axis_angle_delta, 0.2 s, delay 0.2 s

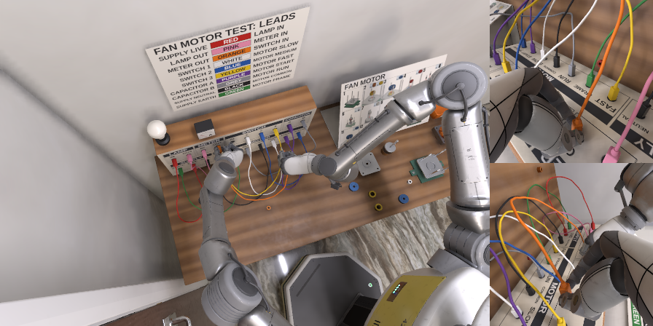R 622 -199 195, 63 -39 -67, 53 85 0, 1, tips 17 38 134, 17 62 136, 7 48 68, -11 46 60. L 819 -78 170, 84 -18 -52, 46 74 49, 0, tips 17 -39 134, 17 -61 135, 7 -49 68, -11 -46 60. Base. Camera 480 173 1187, 22 -25 -94, -77 -64 -1

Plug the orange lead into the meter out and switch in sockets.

right position: 0.1 -0.1 -0.1; rotation: 0.89 0.45 0.11 0.1; gripper: 0.0; thumb: 0.2 1.4 -0.4; index: 0.2 -1.4 -0.5; ring: 0.0 0.0 0.0
left position: 0.2 -0.1 0.0; rotation: -0.07 -1.00 -0.03 0.1; gripper: 0.1; thumb: 0.0 0.1 0.0; index: 0.0 0.0 0.0; middle: 0.0 0.0 0.0; ring: 0.0 0.0 0.0
base: 0.0 0.0 0.0
